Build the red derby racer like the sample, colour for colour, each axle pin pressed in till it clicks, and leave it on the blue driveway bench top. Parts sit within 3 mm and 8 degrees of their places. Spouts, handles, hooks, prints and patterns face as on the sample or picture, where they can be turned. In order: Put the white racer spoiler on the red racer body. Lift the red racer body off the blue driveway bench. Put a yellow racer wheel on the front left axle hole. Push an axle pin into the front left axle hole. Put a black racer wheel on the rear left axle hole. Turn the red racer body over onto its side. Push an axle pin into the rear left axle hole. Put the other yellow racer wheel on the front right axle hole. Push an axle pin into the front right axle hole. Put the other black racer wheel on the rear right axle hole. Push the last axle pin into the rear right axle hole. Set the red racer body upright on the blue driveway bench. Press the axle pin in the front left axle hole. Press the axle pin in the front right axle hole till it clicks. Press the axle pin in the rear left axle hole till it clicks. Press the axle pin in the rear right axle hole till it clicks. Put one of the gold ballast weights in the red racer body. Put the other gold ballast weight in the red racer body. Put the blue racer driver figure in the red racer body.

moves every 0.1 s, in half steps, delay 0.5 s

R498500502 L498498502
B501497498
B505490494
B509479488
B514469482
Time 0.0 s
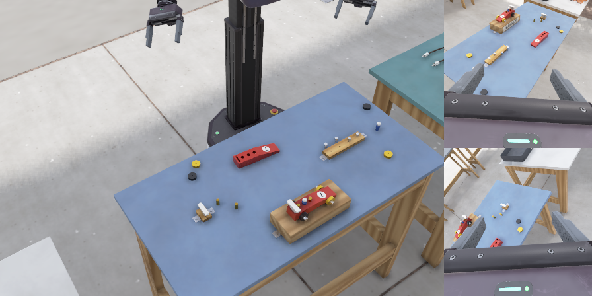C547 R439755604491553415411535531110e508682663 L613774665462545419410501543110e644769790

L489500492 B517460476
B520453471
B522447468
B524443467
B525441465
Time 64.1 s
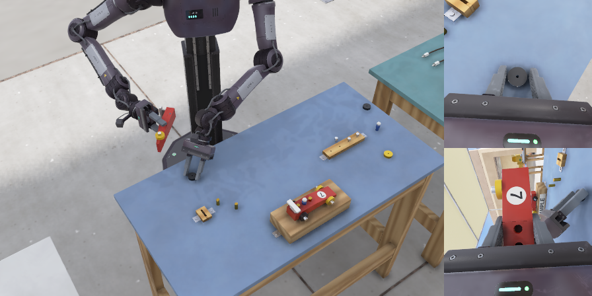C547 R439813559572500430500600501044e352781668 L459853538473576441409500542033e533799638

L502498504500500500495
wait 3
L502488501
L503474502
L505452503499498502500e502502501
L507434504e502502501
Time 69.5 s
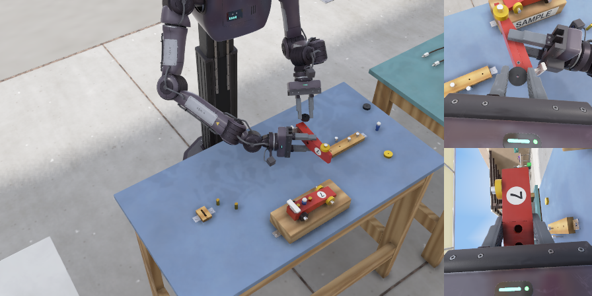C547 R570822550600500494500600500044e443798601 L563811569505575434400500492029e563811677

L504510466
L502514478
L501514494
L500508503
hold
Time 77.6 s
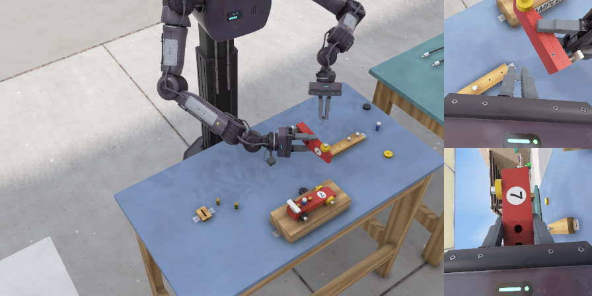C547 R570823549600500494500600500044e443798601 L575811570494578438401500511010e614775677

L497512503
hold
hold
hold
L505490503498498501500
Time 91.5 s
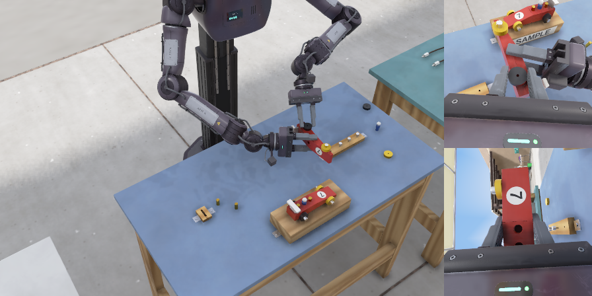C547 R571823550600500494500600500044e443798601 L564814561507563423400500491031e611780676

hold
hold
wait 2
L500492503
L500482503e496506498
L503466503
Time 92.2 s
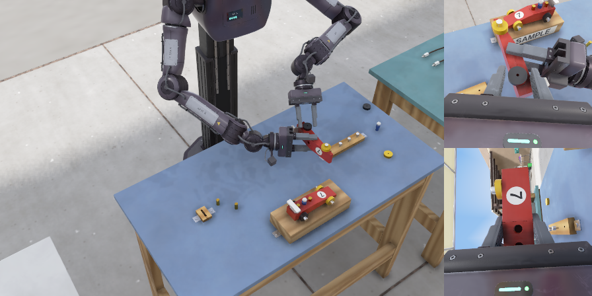C547 R571822550600500494500600500044e443798601 L564815561507563423400500491041e611780676

L503452503
L523456507504496502495
L558482515508490504500
L582512522513484503500
L590534523514482502500
L587552522513484503495
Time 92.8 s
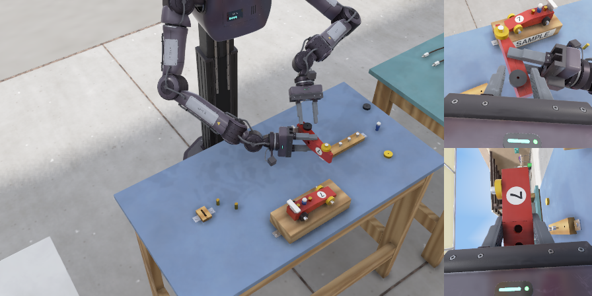C547 R571822550600500494500600500044e443798601 L565808562507563423400500491041e610781675

L578566520513484503500
L563578518512484503495
L550588514510486502500
L534588511508490501500
L522578508506492501500
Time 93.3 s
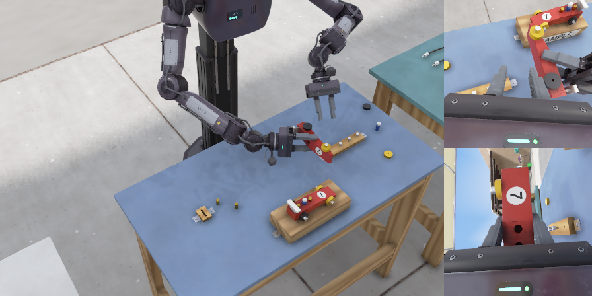C547 R571823550600500494500600500044e443798601 L586813566515571431403499477031e613778680

L511562507503496500500
L504540505502498499500
L500520503
hold
hold
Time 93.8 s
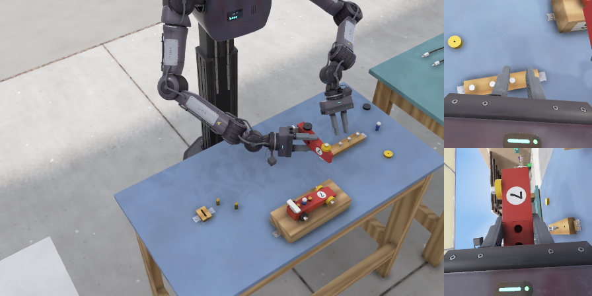C547 R571823550600500494500600500044e443798601 L599836569521578441406499466026e613781684

L498498501
hold
L500504503
L500512503500498500500
L500518503
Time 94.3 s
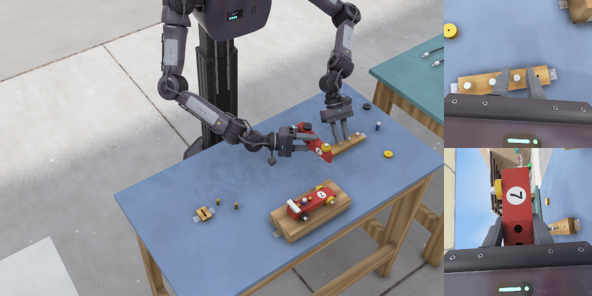C547 R571823550600500494500600500044e443798601 L600842570522578441406500465026e612782685

L498518501
L498514501
hold
hold
L498496501500500500474
hold
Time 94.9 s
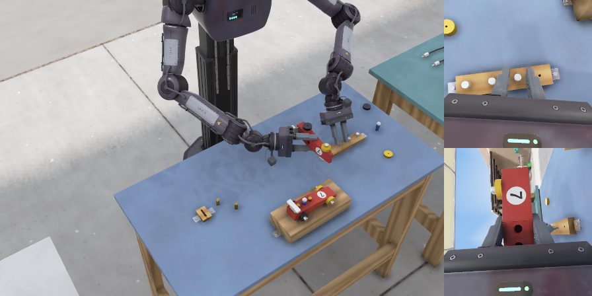C547 R571823550600500494500600500044e443798601 L600846570522578442407500464026e612783684

L498498501
hold
hold
hold
hold
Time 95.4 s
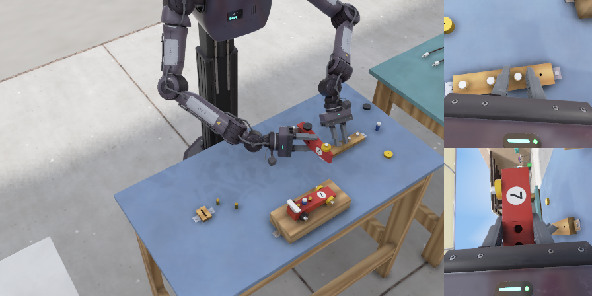C547 R571822550600500494500600500044e443798601 L600847570522578442407500464022e612783684

hold
L498488501
L498476501
L498460501
L496448501
L483438501500506500500
L466432499500512500500
L449428497500518500500
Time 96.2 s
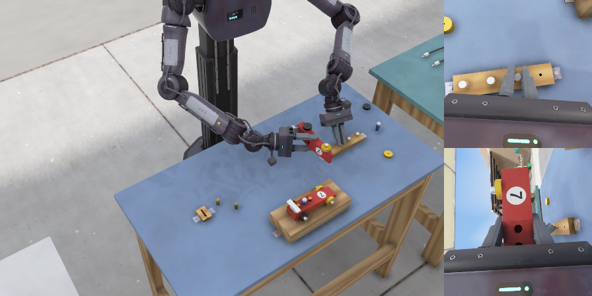C547 R571823550600500494500600500044e443798601 L600845570522578442407500464011e612782684

L435424496500524500500
L428422494502526499500
L427424495503526500500
L425426496501526502500
L425428496500526500500
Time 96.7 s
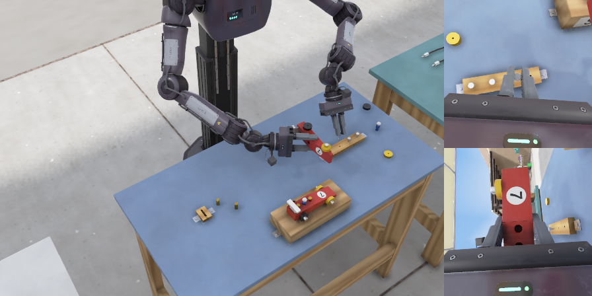C547 R571823550600500494500600500044e443798601 L595830569518578440405500470011e613780682

L431442497500524500500e501462453
L442460498500520500500e508454465
L464488500500512500500e506476485
L484510503
L497512503500502500500
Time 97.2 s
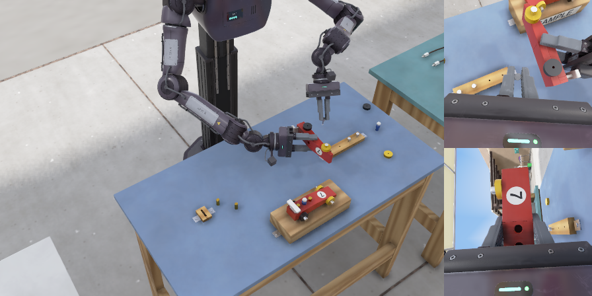C547 R571823550600500494500600500044e443798601 L575809568503578438400500495011e611776670

hold
hold
hold
L497498493
L496500483
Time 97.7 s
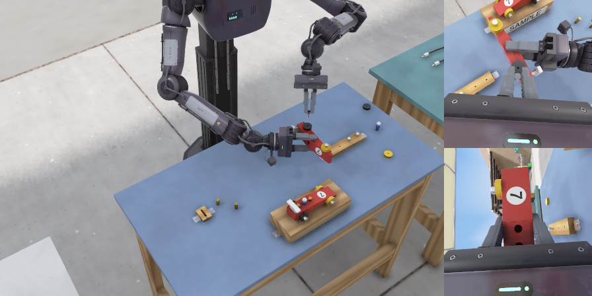C547 R571823550600500494500600500044e443798601 L564804567495579438400500507011e612770666

L497500474
L496502473
L496504483
L497506497
L498506504
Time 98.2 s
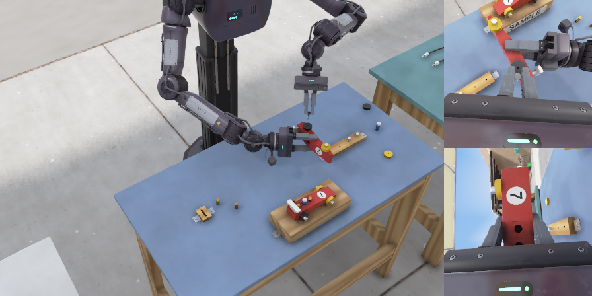C547 R571822550600500494500600500044e443798601 L564804566495579438400500508011e611770664

L498508504
L500510503
L500510503
L500510503
L498508504
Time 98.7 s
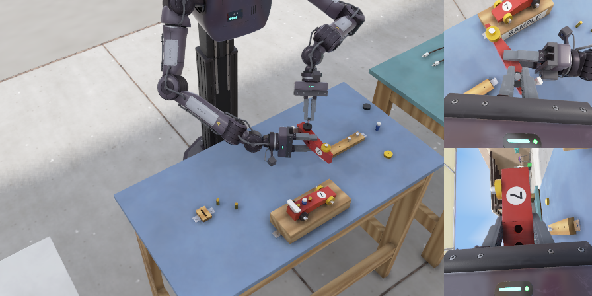C547 R571823550600500494500600500044e443798601 L564806561495579438400500508011e610771662

L497504503
hold
hold
L500506503
L500514503
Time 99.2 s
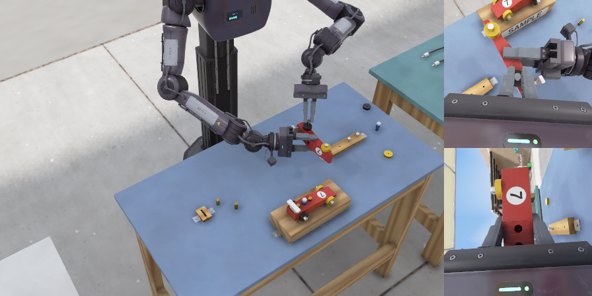C547 R571823550600500494500600500044e443798601 L564809561495579438400500507011e610772663

L500522503
L500526503500500500500
L500530503
L501532502
L503538503
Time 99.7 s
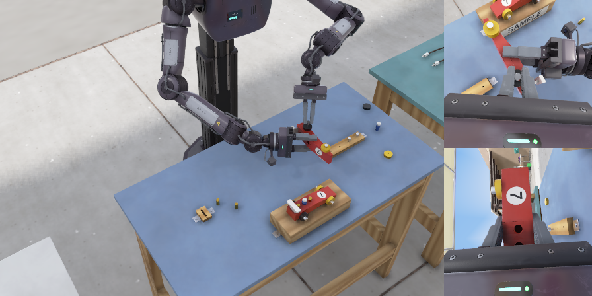C547 R571823549600500494500600499044e443798601 L564810561495578438400500508011e610773664

L503542503
L504546505
L504550505
L504552505
L505554503
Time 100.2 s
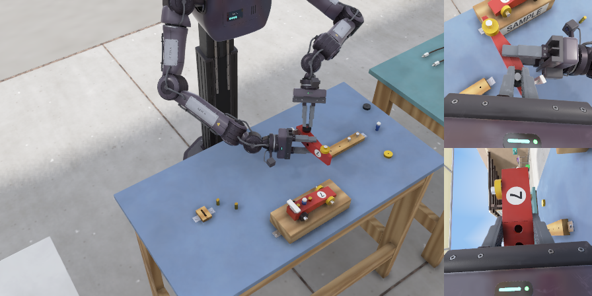C547 R570826549600502493498600497044e443798601 L563814561494577437400499508011e610774666

L505550503
hold
L507534505
L507522505
L505502503
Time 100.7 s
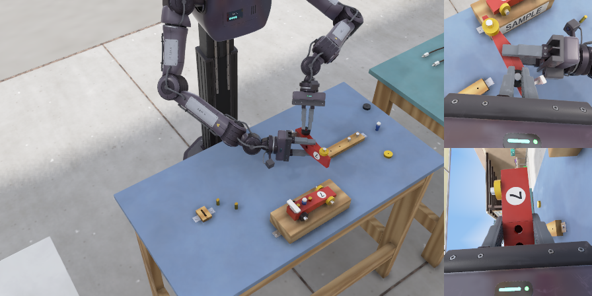C547 R569828549600504492496600496044e443798601 L563817560494576436400498508011e610776667

L504484502
L501482502
L500484500
L500490500
hold
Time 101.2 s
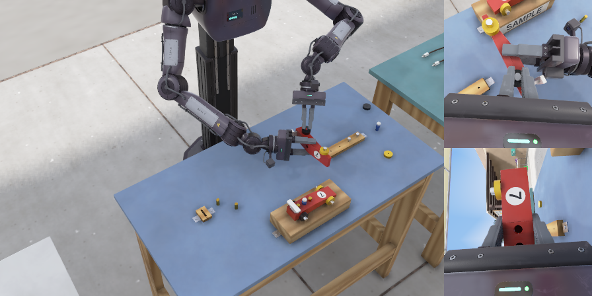C547 R570826549600502493498600497044e443798601 L563815561494577437400499508011e610775666

hold
L500498503500500500510
hold
L498498501
hold
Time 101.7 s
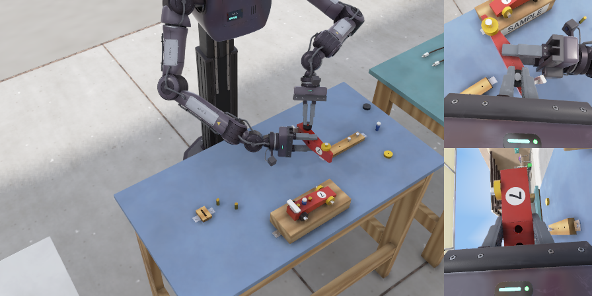C547 R571822550600500494500600500044e443798601 L564811561495579439400499508011e610773664

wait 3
L500488503
L505478503
L530472502497496500500
R498498501503500500500 L555478502497492500527
R500498503520500499500 L579502503500490500500
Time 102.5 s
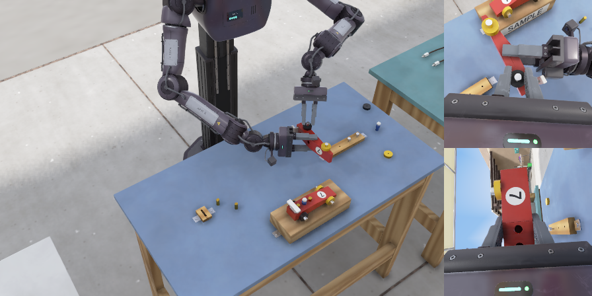C547 R571822550600500494500600500044e443798601 L564811561495579438400500508021e610773664

R500498503543500496500 L594528502500488500500
R500500503567500495500 L597542502497486500500
R500498503586500495500 L595544503497484500500
R498498504596500495500 L593546504497484500500
R500496503602500493500 L591548501497486500500
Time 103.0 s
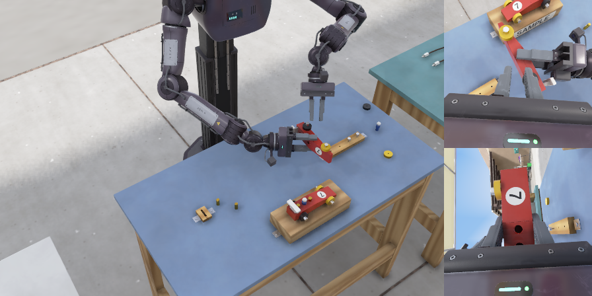C547 R571822549600500494501600507044e443799601 L575807561498578438400500503021e613770667

R498498501605500493500 L591550501499486498500
R498498501605498493500 L591550501499486498500
R497498503605498493500 L589550503497486500500
R497496503603500494500 L589550503497484500500
R497496503605500493500 L589550503497484500500
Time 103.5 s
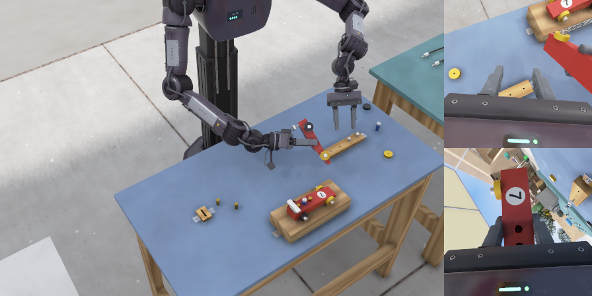C547 R571823550600500494505563578044e448803607 L602821561507577437401499489048e617771679

R500498503605500493500 L585550504497486500500
R498496501605500493500 L575546504499488498500
R498496501603500494500 L561540502499490498500
R497498503599500492500 L538528500499492498500
R497498503592500493500 L520518502499496498500
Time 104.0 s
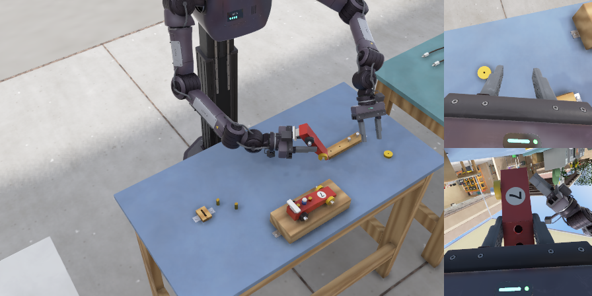C547 R571823550600500494506466594044e455806612 L628835561516576437403499475048e617773681

R497498503573500495500 L507508502
R496496501553500496500
R496496501529500497500
R498496501
hold
